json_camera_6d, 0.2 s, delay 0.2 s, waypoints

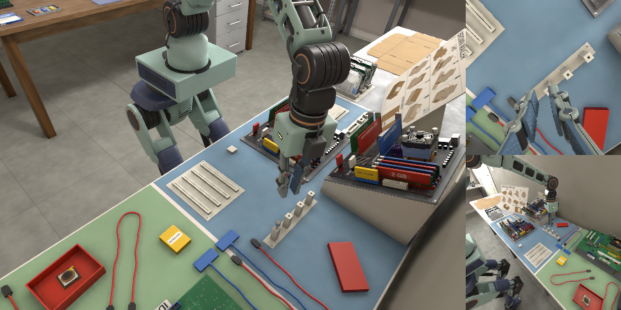R 122 67 671, -5 73 68, 94 -21 28, 18. Base. Camera 630, 5 -73 -69
{"arm": {"position": [0.122, 0.067, 0.671], "rotation": [-0.345, -0.654, 0.673, 0.937, -0.206, 0.281], "gripper": 0.018}, "base": [0.000, 0.000, 0.000]}

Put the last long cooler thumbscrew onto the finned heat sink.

{"arm": {"position": [0.099, 0.117, 0.649], "rotation": [-0.712, -0.499, 0.494, 0.701, -0.463, 0.543], "gripper": 0.018}, "base": [0.000, 0.000, 0.000]}
